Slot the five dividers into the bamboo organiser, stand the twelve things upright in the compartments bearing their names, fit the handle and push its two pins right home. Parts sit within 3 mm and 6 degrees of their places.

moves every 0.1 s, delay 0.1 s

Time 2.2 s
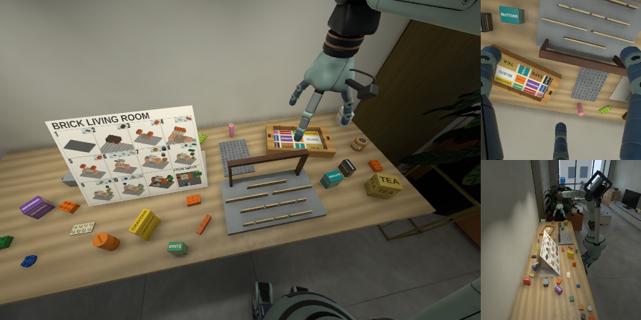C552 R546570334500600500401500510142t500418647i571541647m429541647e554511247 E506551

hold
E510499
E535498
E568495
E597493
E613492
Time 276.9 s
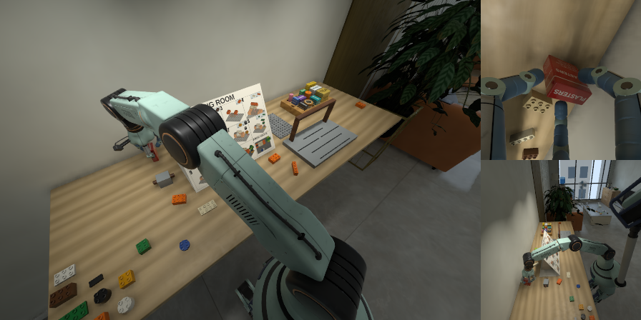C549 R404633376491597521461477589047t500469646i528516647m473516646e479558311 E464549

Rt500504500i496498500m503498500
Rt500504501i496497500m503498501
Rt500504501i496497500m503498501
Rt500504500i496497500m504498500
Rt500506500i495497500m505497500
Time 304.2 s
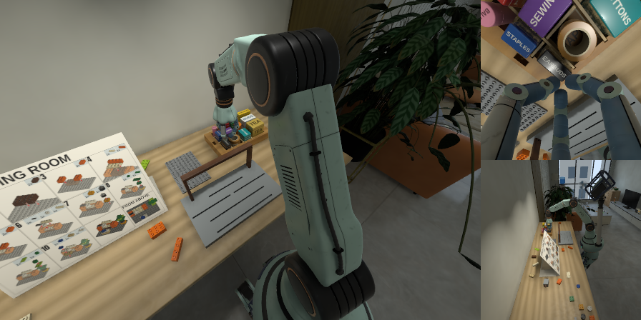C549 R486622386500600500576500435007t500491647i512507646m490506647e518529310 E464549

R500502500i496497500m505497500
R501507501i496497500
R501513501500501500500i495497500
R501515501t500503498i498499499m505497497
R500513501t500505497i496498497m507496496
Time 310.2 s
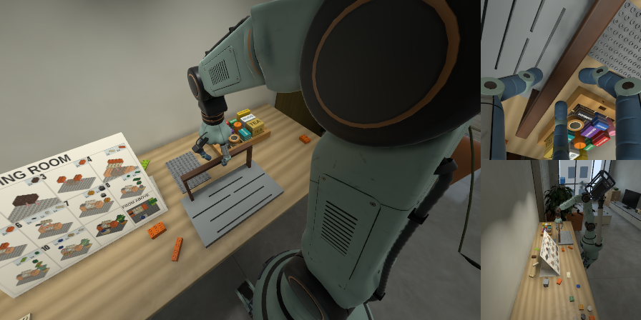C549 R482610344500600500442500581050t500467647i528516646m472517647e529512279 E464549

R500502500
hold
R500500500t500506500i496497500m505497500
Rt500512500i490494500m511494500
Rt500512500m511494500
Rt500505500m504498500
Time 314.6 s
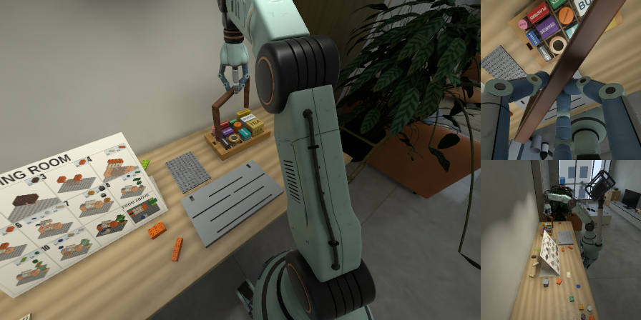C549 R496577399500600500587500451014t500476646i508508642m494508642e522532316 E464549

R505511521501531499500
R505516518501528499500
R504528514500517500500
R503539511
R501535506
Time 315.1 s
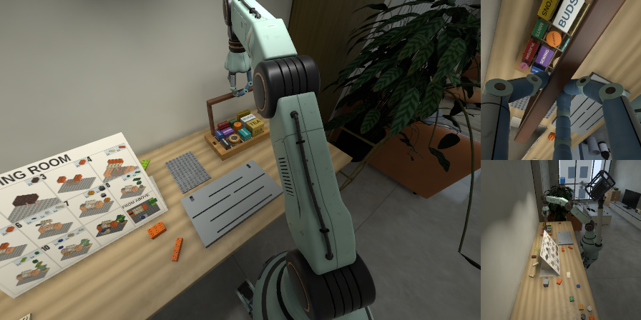C549 R499588409500600499557500418014t500476646i508508642m494508642e522541326 E464549

R500525502
R500512499
R500503499
hold
hold
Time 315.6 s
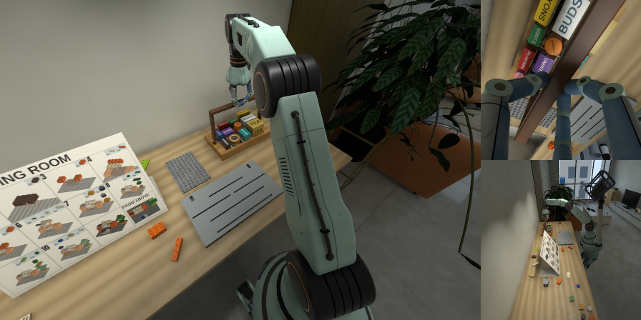C549 R499598410500600500557500418014t500476646i508508642m494508642e522541326 E464549

R501502498503500502500
R504505494507500504500
R506507490510500505500
R507507489511500506500
R506507492508500505500
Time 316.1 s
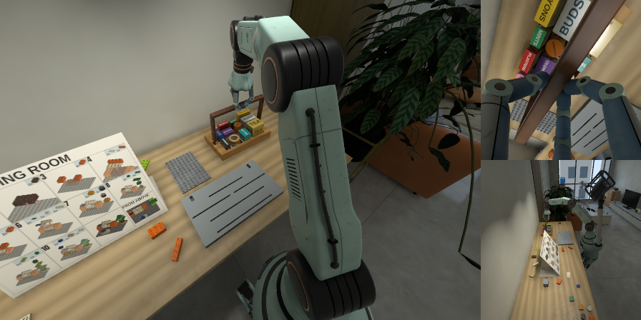C549 R501600407494599511557512419014t500476646i508508642m494508642e525532318 E464549

R503507495505500503500
R501506498
R500503500
R499503500
R498503499
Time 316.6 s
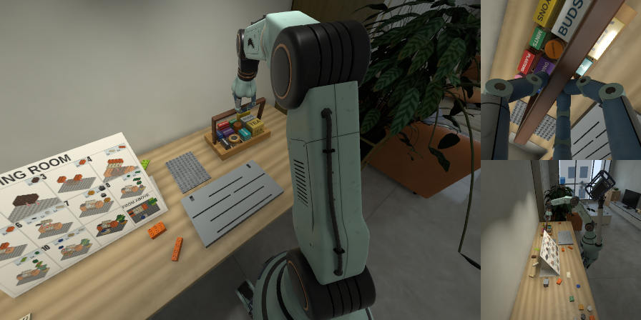C549 R502603405490598517556520420014t500476646i508508642m494508642e527527311 E464549

R497503499
R497503499
R500502497
R503502496
R505501495
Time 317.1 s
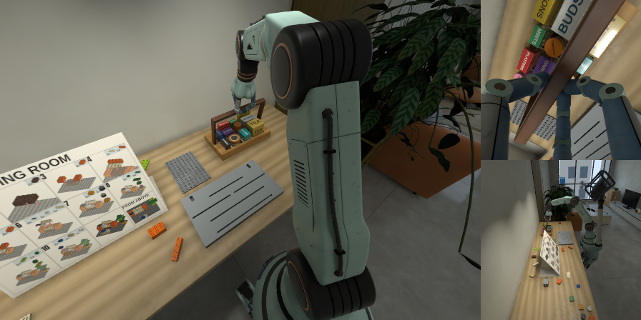C549 R502603404490598517556520420014t500476646i508508642m494508642e527526310 E464549

R504500495499500500500
R500500502497500498500
R495501508494500496500
R492503512492500494500
R491503513492500494500
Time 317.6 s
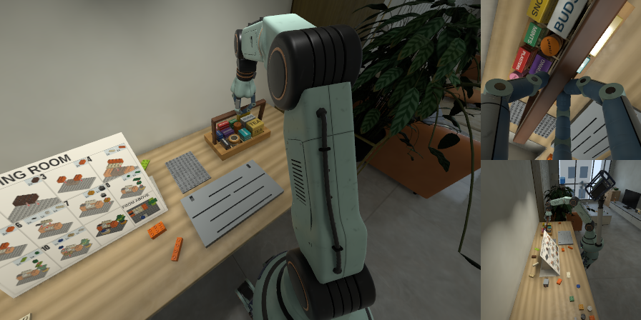C549 R502604405493599511557513419014t500476646i508508642m493508642e526528313 E464549

R492503511494500496500
R494502508496500497500
R497501504
hold
hold
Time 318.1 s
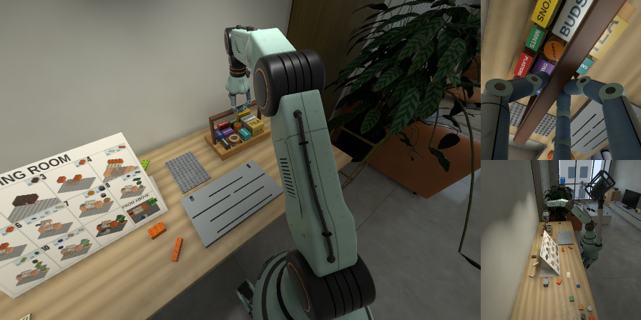C549 R499605409500600503557502418014t500476646i508508642m493508642e522538323 E464549

R500505500
R500509499501500500500
R500510499502500500500
R500509499
R500507500
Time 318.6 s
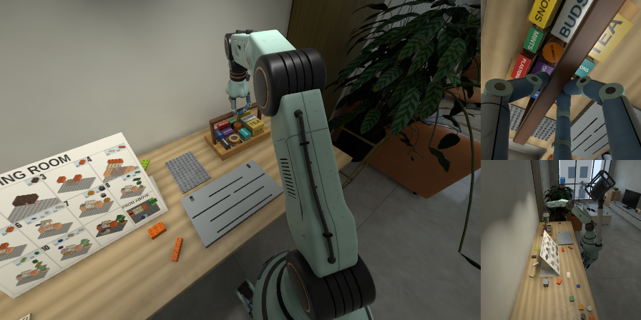C549 R499609409500600504557503418014t500476646i508508642m493508642e522538323 E464549

R500506501t500523489i498489497m500489498
Rt500508497i500496499m500496499
R500502500t500499500i501500500m499500500
Rt500497500i503501500m497501500
Rt500495500i505502501m495502501
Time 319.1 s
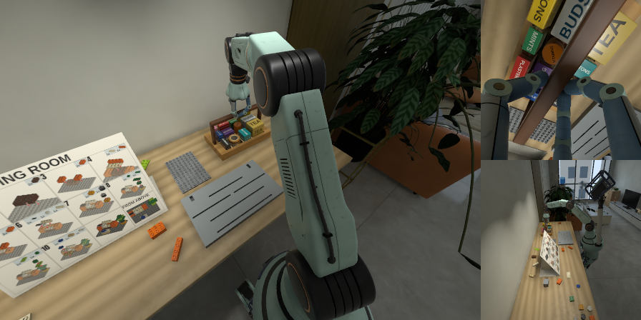C549 R499611409500600505557504418017t500474647i508509642m493509642e522538323 E464549

Rt500492500i515506503m484506503
Ri516506504m482506504
Rt500499500m487505503
Rt500503500i506502502m494502502
hold
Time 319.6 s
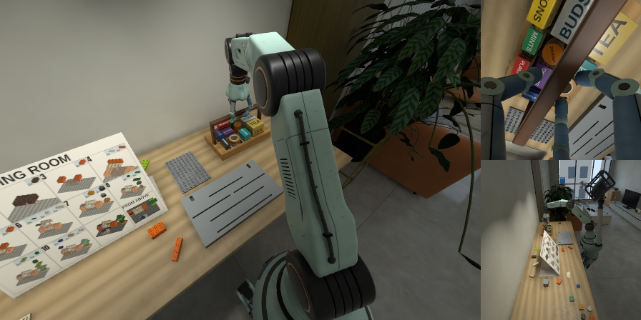C549 R499611409500600505557504418044t500467647i525515646m476515646e522538323 E464549

hold
Ri501500500m499500500
hold
R500498500
R500487500
R500475500
R501462498
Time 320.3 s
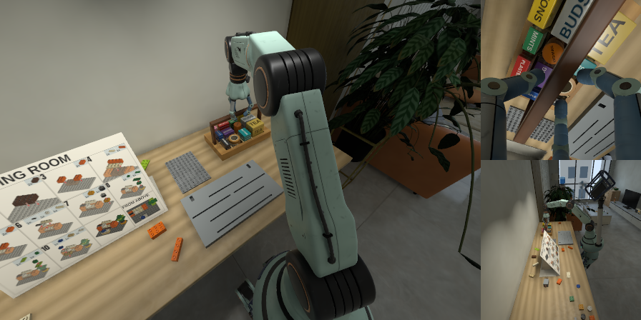C549 R499609409500600505557504418045t500470647i526515646m474515647e522537322 E464549

R502453495
R503448490
R504449485
R505450480
R507453476
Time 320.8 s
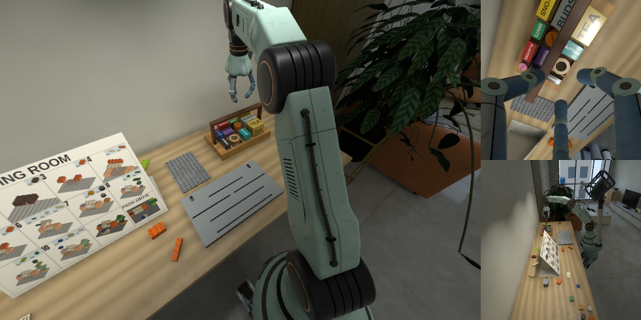C549 R500584405500600505557504418045t500470647i526515646m474515647e524534319 E464549

R508456473
R507461474
R506469478
R504479485
R502489493
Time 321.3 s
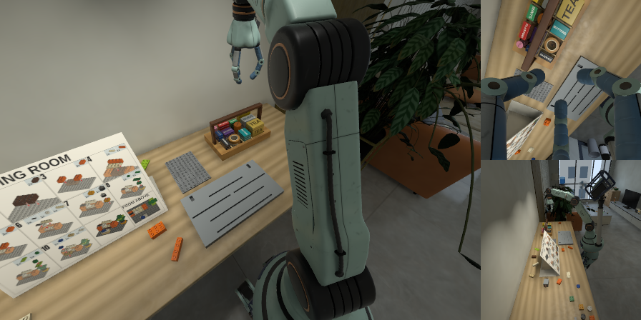C549 R504561392500600505557504418045t500470647i526515646m474515647e526525309 E464549

hold
hold
R500501500
hold
B500502500
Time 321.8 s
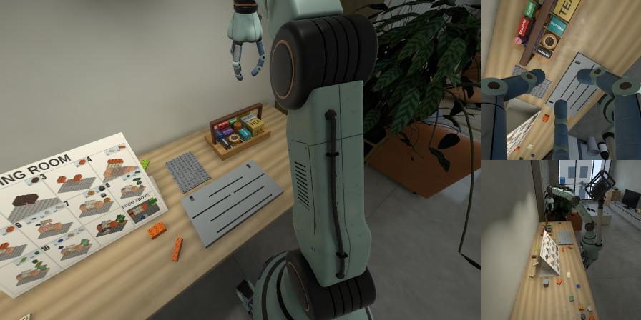C549 R504558390500600505557504418045t500470647i526515646m474515647e526525308 E464549

R500500500 B500504500
B500507500
B500510500
B500513500
B500515500
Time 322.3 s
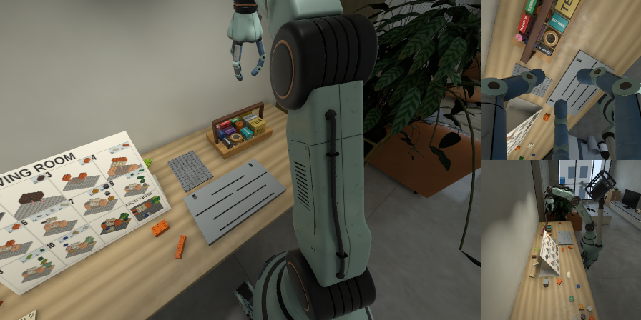C549 R504558390500600504557504418045t500470647i526515646m474515647e527525308 E464549

B500517500
B500520500
B500523500
B500525500
B501527501
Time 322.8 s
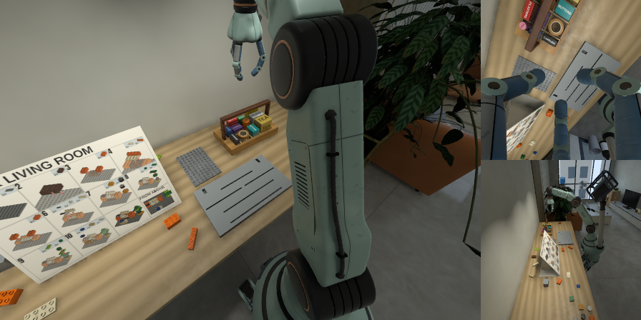C549 R504558390500600504557504418045t500470647i526515646m474515647e528525309 E464549

B501529501
B500531500
B500532500
B500534500
B500536500
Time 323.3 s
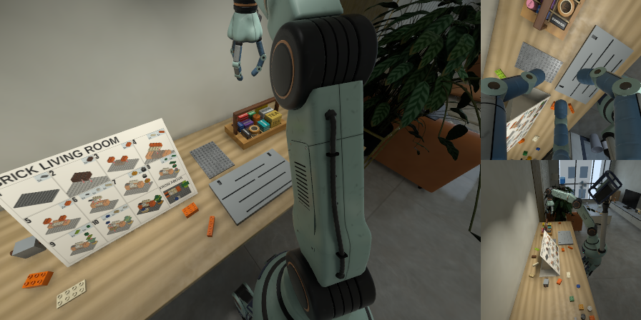C549 R504558390500600505557504418045t500470647i526515646m474515647e528525309 E464549

B500536500
B500537501
B500539501
B501539500
B501539500
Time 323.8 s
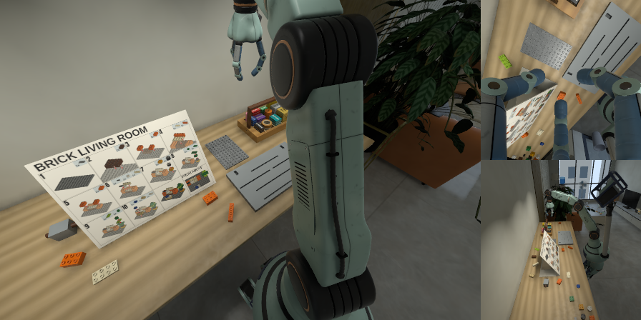C549 R504558390500600505557504418045t500470647i526515646m474515647e528525309 E464549

B500539500
B500539500
B500539500
B500539501
B500538501
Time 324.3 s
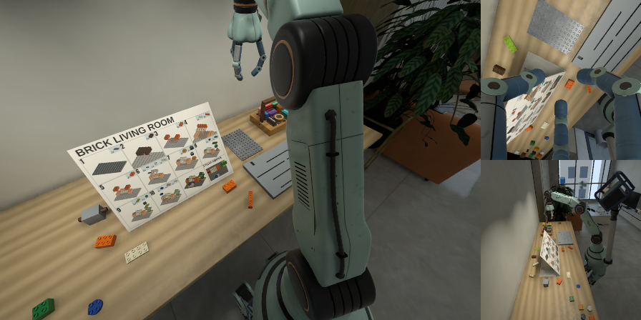C549 R504558390500600505557504418045t500470647i526515646m474515647e528525309 E464549

B501537500
B501536500
B500535500
B500533500
B500530500
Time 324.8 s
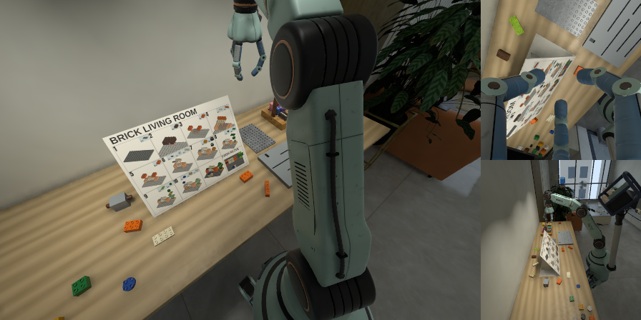C549 R504558390500600505557504418045t500470647i526515646m474515647e528525309 E464549

B500529500
B500527500
B500525501
B500523501
B500521500
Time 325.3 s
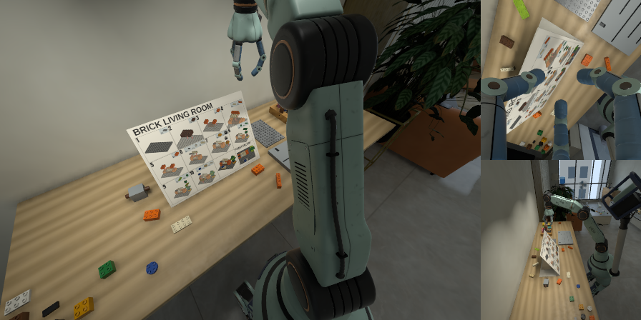C549 R504558390500600505557504418045t500470647i526515646m474515647e528525309 E464549

B501518500
B501516500
B500513500
B500510500
B500507500
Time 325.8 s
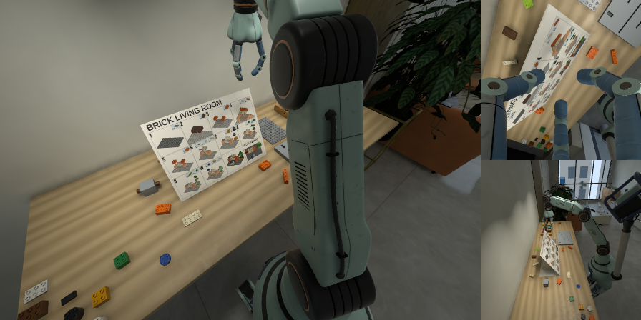C549 R504558390500600505557504418045t500470647i526515646m474515647e527525308 E464549

B500504500
hold
hold
hold
R496503489499497499500t500505500i496498500m504497500
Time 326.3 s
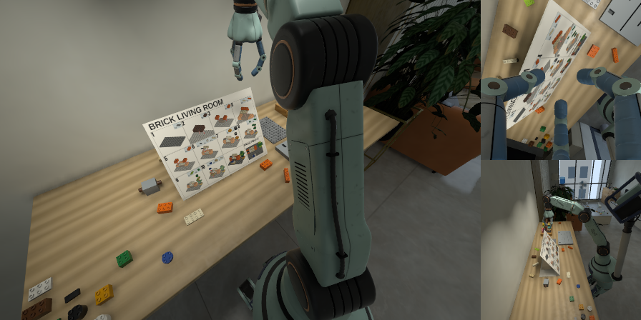C549 R504558390500600505557504418045t500470647i526515646m474515647e526525308 E464549

R492506477498493499500
R488508465497489498500t500505500i496498500m504498500
R486511457496487497500t500505500i496498500m504498500
R484512453496486497500i496498500m504498500
R483512452496485496500t500501500i499499500m501499500
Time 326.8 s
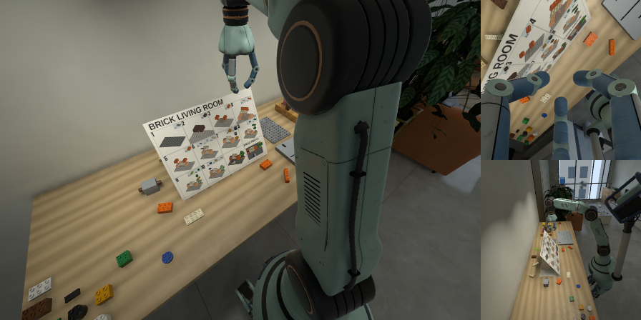C549 R499563373504600500571497429033t500477647i521513646m479512647e527518295 E464549

R481512453496484496500t500506498i493496497m507496497
R478513455496484496500t500501500i500499500m501500500
R474514458496484496500t500505498i495497498m505497498
R471514460496484495500t500498501i501501502m498501502
R468514464496483495500i501501501m499501501
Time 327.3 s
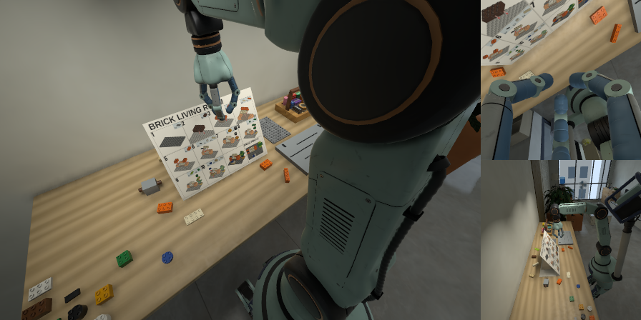C549 R487570348513599496588487454022t500481645i517510645m484510645e528513280 E464549

R465514468497483495500m498501501
R461514472497483495500
R458513476497483495500
R455513481498483494500
R452514485499484494500
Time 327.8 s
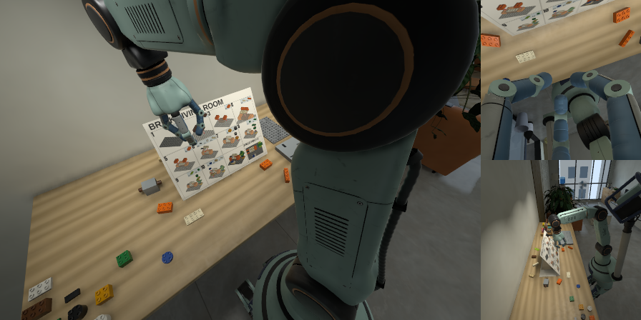C549 R466578332525597498596475486027t500479647i519511646m482511646e521514280 E464549

R450514489499484495500
R449513493499484495500
R450513497500484495500
R450513500500485495500
R451516501501485495500
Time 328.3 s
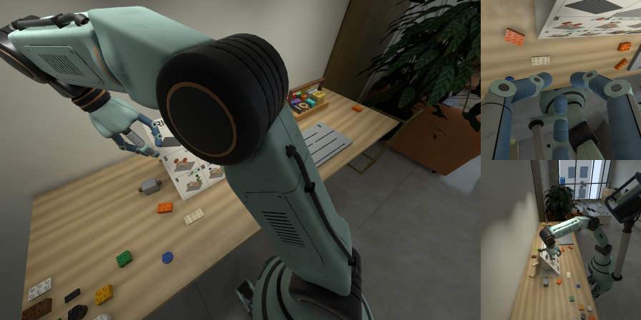C549 R439585328535593507592464516027t500479647i519511646m482511646e498525286 E464549

R453520501501484495500
R456524501501483495500
R460529501502484495500
R466534501502488497500
R470540501502492498500
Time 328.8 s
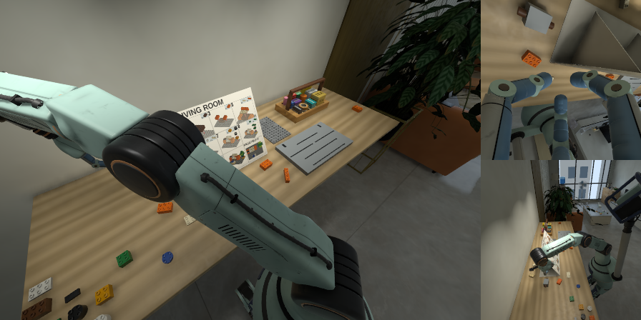C549 R415598328541589520580455540027t500479647i519511646m482511646e473548288 E464549

R476544502501496499500
R482548502
R488549501
R493546500
R497536500
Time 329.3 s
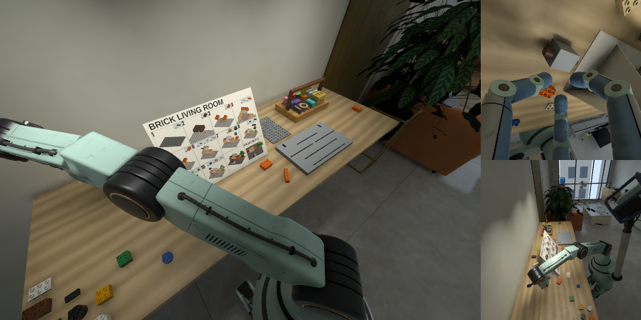C549 R404623329541588523577453544027t500479647i519511646m482511646e462566288 E464549

R499526500
R500512500
hold
hold
R500500500
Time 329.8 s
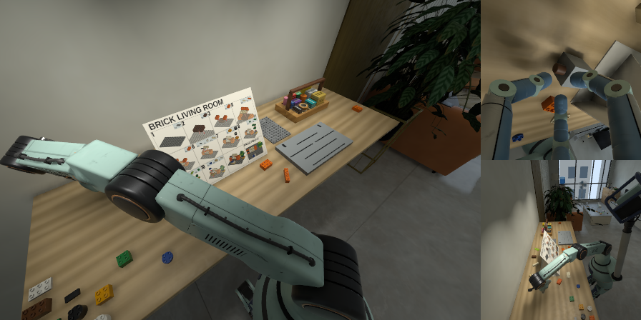C549 R404632329541588523577453544027t500479647i519511646m482511646e461568289 E464549

R500502501
R500509502
R500516503501501500500
R500518502
R500516501
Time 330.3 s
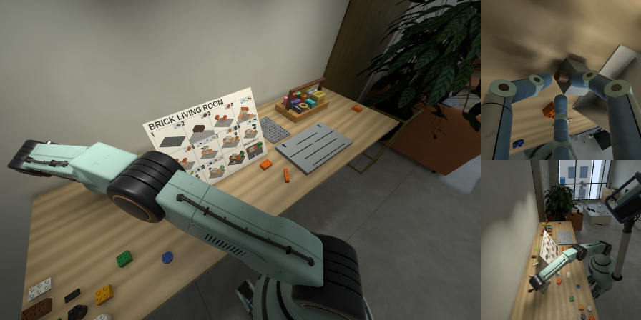C549 R404637329541588523577453543027t500479647i519511646m482511646e461569289 E464549

R500513501
R501510501t500505500i496498500m504498500
R501506501
R501502501t500505500i496498500m504498500
R502500501t500502499i499499499m502499499
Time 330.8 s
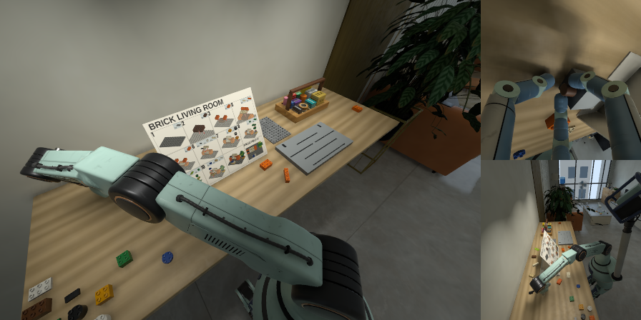C549 R404643330541588523577453543020t500483647i516509646m485509647e460571290 E464549

Rt500504498i495497498m505497498
Rt500504498
hold
hold
Ri496499498m504499498
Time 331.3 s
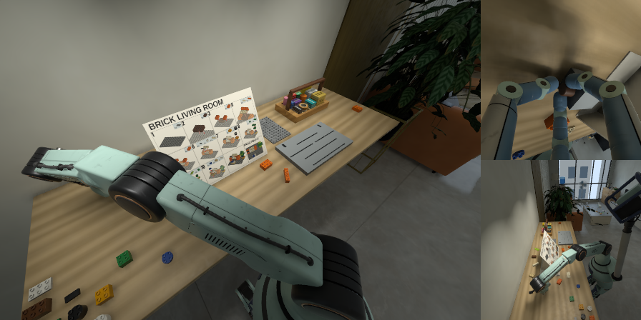C549 R404643330541588523577453543013t500488645i514507646m486507646e460570290 E464549

hold
hold
hold
hold
R497500498
R493501496
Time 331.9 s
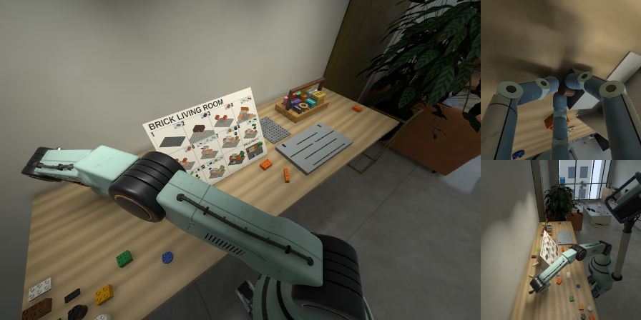C549 R404642330541588523577453543013t500488645i514507645m486506645e460570290 E464549

R491501495
R491501495
R490500495
R489497494
R492488495
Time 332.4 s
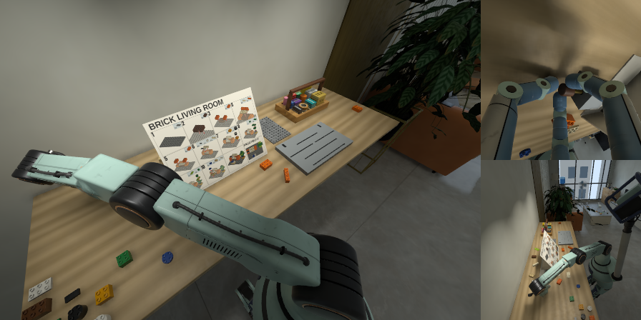C549 R400643328541588523577453543013t500488645i514507645m486506645e457578288 E464549

R496478496
R506466494
R516458490
R527457485501499501500
R534464481
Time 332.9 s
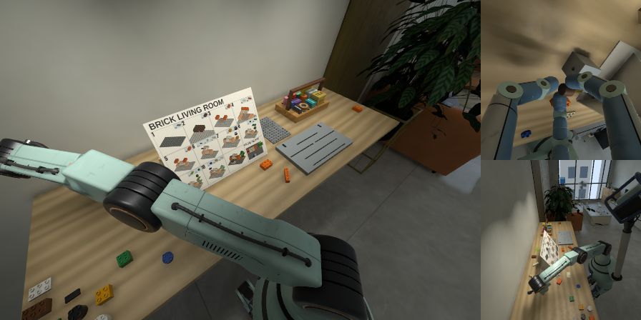C549 R401628324541588523577453543013t500488645i514507645m486506645e459570286 E464549

R540468480501500501500
R543470483502500501500
R544472488
R547475493501499501500
R548480501501499501500
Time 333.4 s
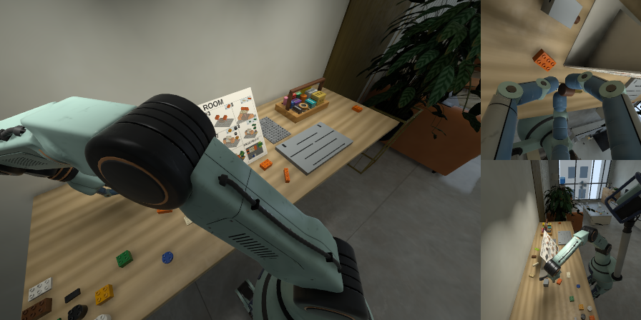C549 R422611315538588527578454543013t500488645i514507645m486506645e481535280 E464549

R549483508501500501500
R549487515501500501500
R548491521501500501500
R547495527501500501500
R544498530
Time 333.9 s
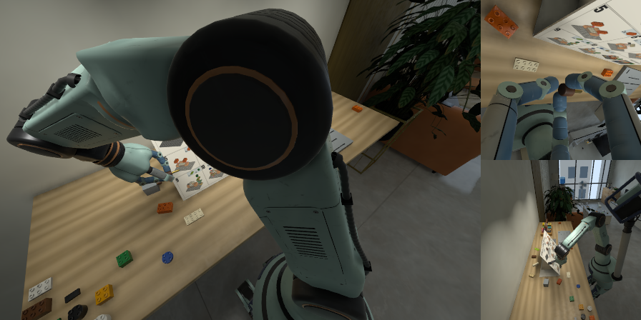C549 R450602321535589530579455542013t500488645i514507645m486506645e507519278 E464549

R543499531501499501500
R543499531502499501500
R544499531
R544500531502499501500
R543500531
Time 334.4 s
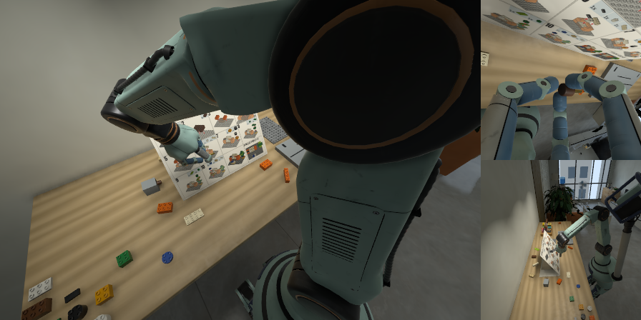C549 R474602338533589532579456543013t500488645i514507645m486506645e523513277 E464549

R543499532502500501500
R542500532502500501500
R543500532502499501500
R544500532
R543499531502499501500
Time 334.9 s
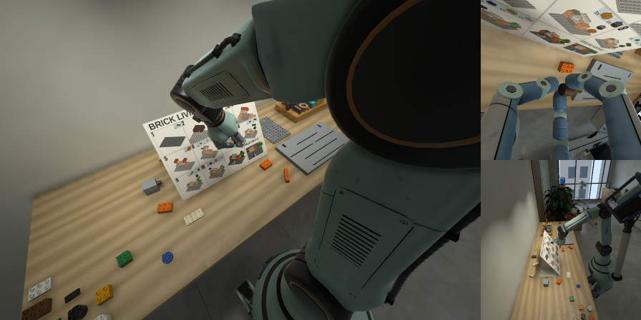C549 R498602355530589534580457542013t500488645i514507645m486506645e532511273 E464549

R543499532
R544499532502499501500
R543500532
R543500533502500500500
R542501534503499501500
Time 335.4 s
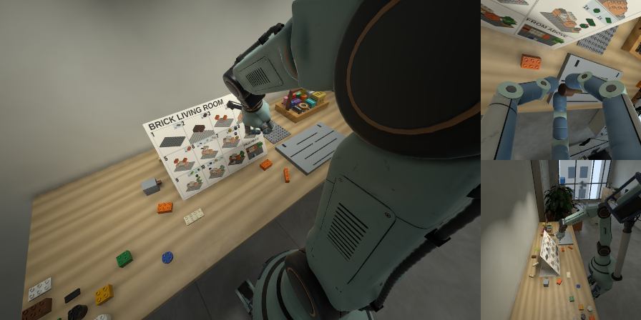C549 R522602372527589536580459543013t500488645i514507645m486506645e533511275 E464549

R541502535
R538504539502499501500
R534508542502499501500
R530511545502500501500
R526513547503500501500
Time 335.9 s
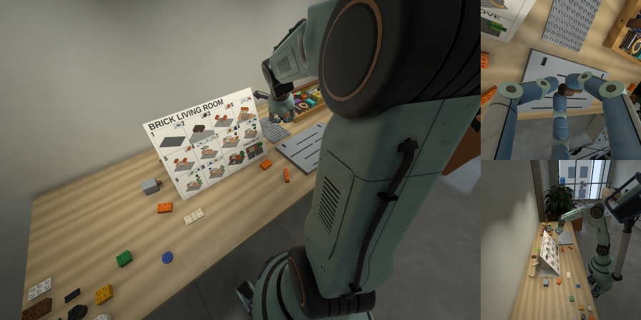C549 R544604392524589539581459543013t500488645i514507645m486506645e534514287 E464549

R519516548503499501500
R514519549502499501500
R509521550502499501500
R505523551502499501500
R503523551502499501500
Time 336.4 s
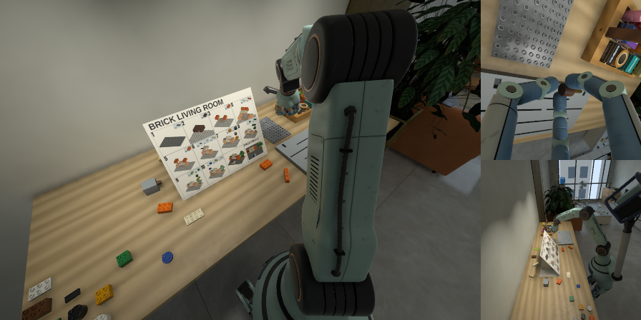C549 R554613418522588542581460542013t500488645i514507645m486506645e537525311 E464549

R502524551503499502500
R501526549
R500529546502499501500
R500537539502499501500
R500542528
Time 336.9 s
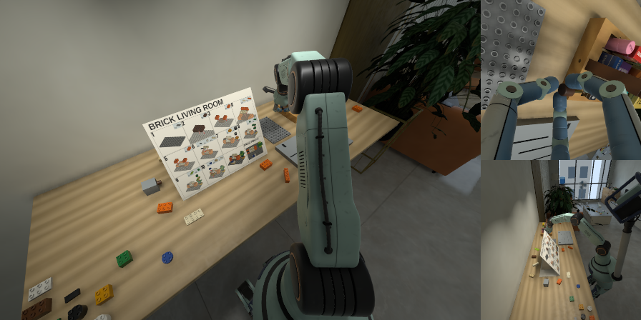C549 R556626444519588544582461542013t500488645i514507645m486506645e540546333 E464549

R499536515
R498526506
R498514502
hold
hold
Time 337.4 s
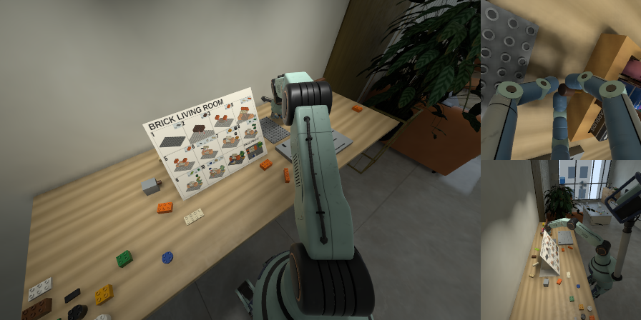C549 R556642452518587545582461542013t500488645i514507645m486506645e541559342 E464549

hold
R501501503501501499500
R503501505502501498500
R504501505
R505500504500501499500
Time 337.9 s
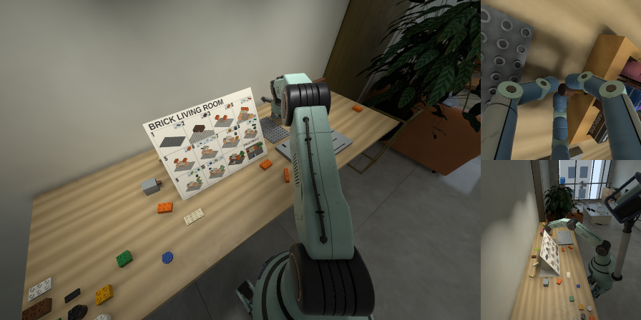C549 R556642454520586547581459541013t500488645i514507645m486506645e541560342 E464549

R504501503
R504501503500500500500
R504500503
R505500503
R505500503
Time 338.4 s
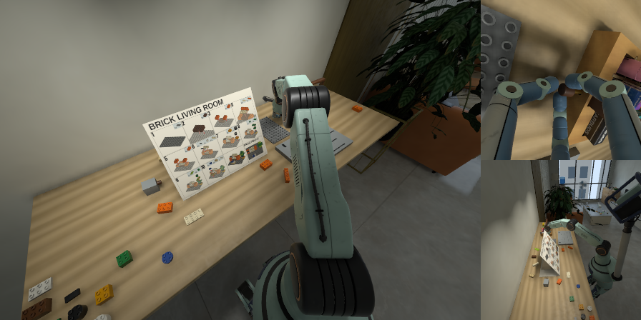C549 R559643455521586546582459540012t500488645i514507645m486506645e542562343 E464549

R505500503
R503500502
hold
hold
hold
Rt500498500i498500499m502501499
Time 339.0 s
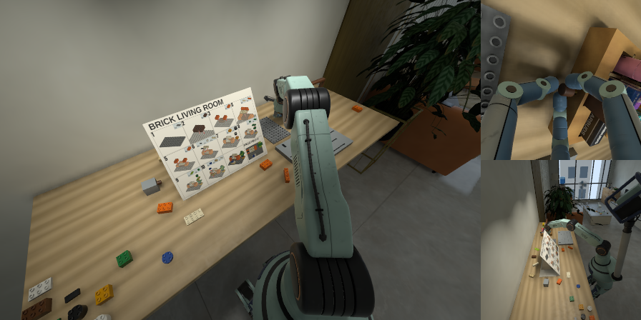C549 R560642456521586546582459540012t500488645i514507645m486506645e543564344 E464549

Rt500494501i501502500m499503500
Rt500492502i503503501m496504501
Ri503503501
Rm497502501
hold
